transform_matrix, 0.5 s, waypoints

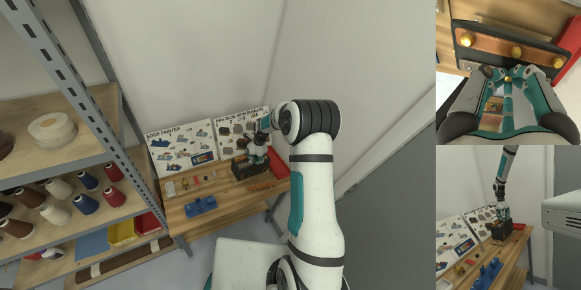R 630 60 168, 0 0 -100, -20 -98 0, 14, tips 0 -15 146, 14 -4 145, 9 12 145, -9 12 146, -14 -5 145. Base. Camera 22 196 953, 66 8 -75, 12 -99 0
matrix: 0.980 -0.197 -0.003 0.630 -0.197 -0.980 0.000 0.060 -0.003 0.000 -1.000 0.168; gripper: 0.014; thumb: 0.000 -0.015 0.146; index: 0.014 -0.004 0.145; middle: 0.009 0.012 0.145; ring: -0.009 0.012 0.146; little: -0.014 -0.005 0.145
base: 0.000 0.000 0.000

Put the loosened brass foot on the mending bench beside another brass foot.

matrix: 0.666 0.746 0.000 0.630 0.746 -0.666 -0.004 0.060 -0.003 0.002 -1.000 0.168; gripper: 0.000; thumb: 0.000 -0.011 0.144; index: 0.008 -0.003 0.142; middle: 0.006 0.008 0.143; ring: -0.005 0.008 0.143; little: -0.009 -0.003 0.142
